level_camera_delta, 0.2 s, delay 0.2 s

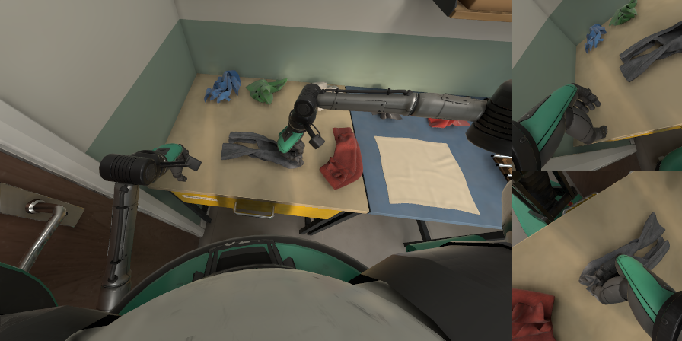R 155 502 330, 56 82 9, -81 57 -13, 0, tips 16 44 122, 21 59 125, 4 58 125, -13 52 122, -28 54 109. L -212 462 246, 1 100 -1, 9 -1 -100, 42, tips 15 -19 124, 21 -75 125, 4 -76 125, -13 -76 122, -27 -78 109. Base. Head -8 57. Camera 1321, 1 88 47, 100 -1 0

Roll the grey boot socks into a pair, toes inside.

R464464509499503516500t503523488i500483493m501492496r500500500l500500500 L502491508510488489505t501503500i500498500m500498500r500498500l500497500 B500500500
